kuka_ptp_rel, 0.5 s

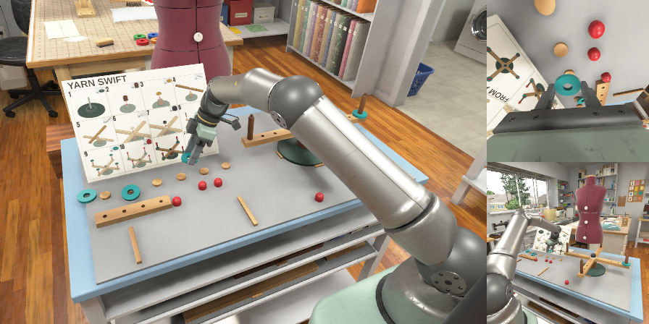R joints -33 57 -33 68 -121 -66 87, 674 272 85, 2 43 -90, -98 17 6, 50. Torso joints 507. Base. Camera -119 496 714, 70 -36 -62, -42 -91 5

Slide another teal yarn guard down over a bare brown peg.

PTP_REL {A1 -0.69, A2 -9.84, A3 -8.22, A4 2.41, A5 -6.44, A6 -6.71, A7 8.52}
GRIP(40.6)
